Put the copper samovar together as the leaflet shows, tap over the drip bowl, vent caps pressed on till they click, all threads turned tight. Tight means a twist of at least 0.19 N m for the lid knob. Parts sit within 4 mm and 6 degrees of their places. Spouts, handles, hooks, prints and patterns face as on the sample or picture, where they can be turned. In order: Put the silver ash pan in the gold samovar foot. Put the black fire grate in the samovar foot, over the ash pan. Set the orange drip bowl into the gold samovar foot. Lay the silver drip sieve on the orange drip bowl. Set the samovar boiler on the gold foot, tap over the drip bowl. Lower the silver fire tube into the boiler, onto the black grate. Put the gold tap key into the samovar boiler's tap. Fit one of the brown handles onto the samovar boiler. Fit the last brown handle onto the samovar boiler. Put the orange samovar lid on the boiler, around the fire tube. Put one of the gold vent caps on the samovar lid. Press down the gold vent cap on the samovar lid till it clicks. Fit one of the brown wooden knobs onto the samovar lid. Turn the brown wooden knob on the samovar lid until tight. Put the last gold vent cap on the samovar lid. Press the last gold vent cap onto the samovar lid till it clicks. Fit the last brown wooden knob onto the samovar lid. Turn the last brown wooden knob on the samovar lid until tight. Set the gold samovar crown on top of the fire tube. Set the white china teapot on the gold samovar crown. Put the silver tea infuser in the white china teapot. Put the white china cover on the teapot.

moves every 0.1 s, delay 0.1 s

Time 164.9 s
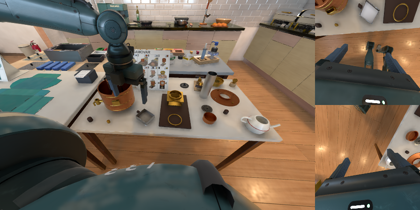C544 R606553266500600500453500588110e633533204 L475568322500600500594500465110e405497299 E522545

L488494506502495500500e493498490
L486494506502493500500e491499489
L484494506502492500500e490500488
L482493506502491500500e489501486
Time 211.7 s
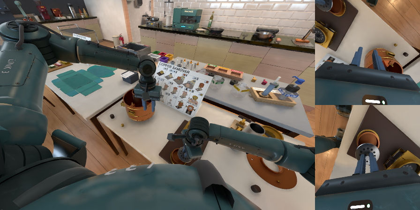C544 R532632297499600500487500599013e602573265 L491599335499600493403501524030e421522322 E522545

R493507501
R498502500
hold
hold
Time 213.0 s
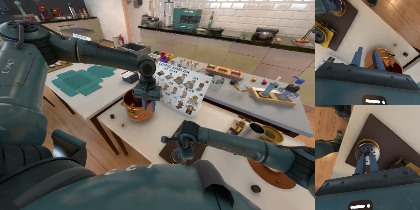C544 R528639298499600500486499599013e597577266 L491599335499600493403501524030e421522323 E522545

hold
R500502500500500501511
hold
hold
hold
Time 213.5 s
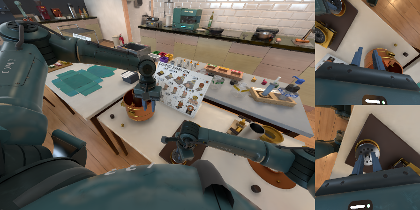C544 R528640297498600500486499599024e597577265 L491599335499600493403501524030e421522322 E522545

R500494500 L499496503
R500484500500500499500 L496491507501501500500
R504473499500502499500 L492487516501502500500
R510465496500504500500 L487486526501502500500e494495496
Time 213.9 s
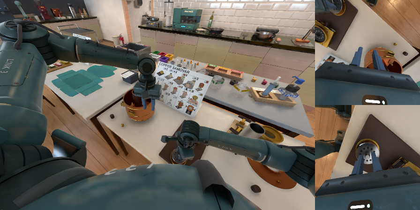C544 R528637297498600500487499599024e598575266 L491597336499600494403501525030e420522322 E522545

R518461492500506500500 L483488536501503500540e495497497
R525459490500508500500 L480491542502504500540e495501498
R528459489500509500504 L478496545502504500540e497504500
R529460488499508500500 L477499546502504500540e501505502
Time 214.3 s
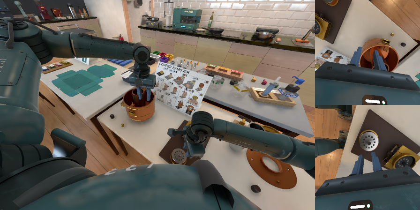C544 R535621295498600501495499600024e606568264 L484592351499600495404500529038e418521321 E522545

R530460487499508500500 L478502544502503500540
R531461487500508499500 L480506541502503500540
R531461487500508499500 L485509532502503500534
R532462487499508500500 L490512521502502500500
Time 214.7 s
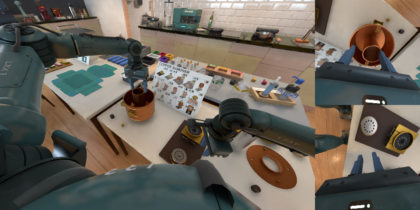C544 R548603289499600501507499600028e616559256 L475593369499600497406500534074e419524322 E522545

R533463487499509500500 L495510511
R534463487500509500500e521470469
R533465487500508500500e519466467
R532469487499507500500
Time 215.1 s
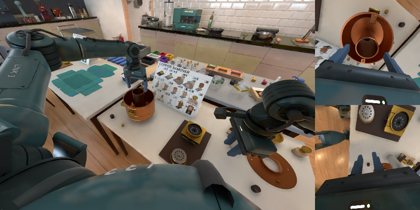C544 R564585283499600502521499598028e628545240 L472597375499600499406500535099e420527323 E522545

R527479489499506500500
R521490492500504500500
R513497495500503499500
L500500500
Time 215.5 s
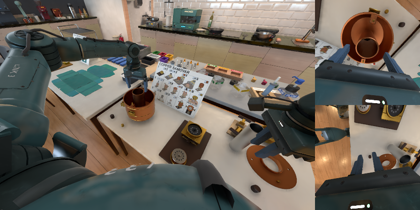C544 R574578279498600502528499596028e631542231 L472597375499600499406500535099e420527323 E522545

hold
R500501500
hold
L500503500
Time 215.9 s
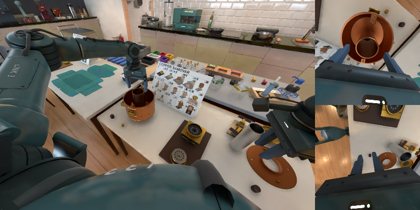C544 R575578278499600501529499596028e631542230 L472597375499600499406500535099e420527323 E522545

L501507500
L501514500
L501520500
L500526500e503507502
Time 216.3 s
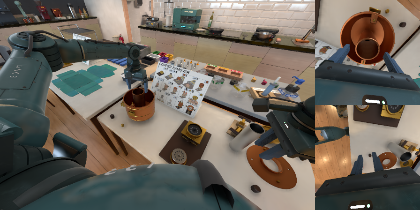C544 R575578278499600501529499596028e631542230 L472600375499600499406500535099e421528324 E522545

L500531500
L500528500
L499522500
L500514500
